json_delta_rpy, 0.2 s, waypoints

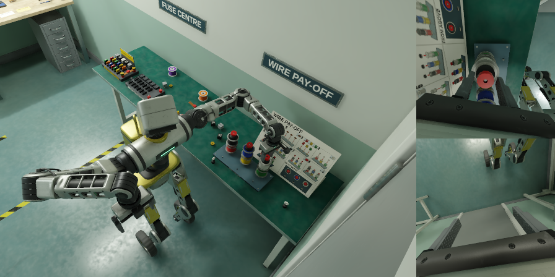R 296 -274 437, 0 0 -100, 0 100 0, 110. L 360 443 183, 0 0 -100, -21 -98 0, 45. Base. Camera 712 -396 1315, -44 47 -77, 70 72 4

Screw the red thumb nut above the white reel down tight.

{"left": {"position": {"x": 0.0, "y": 0.0, "z": -1.0}, "rotation": {"roll": 0.0, "pitch": 0.0, "yaw": 28.0}}}
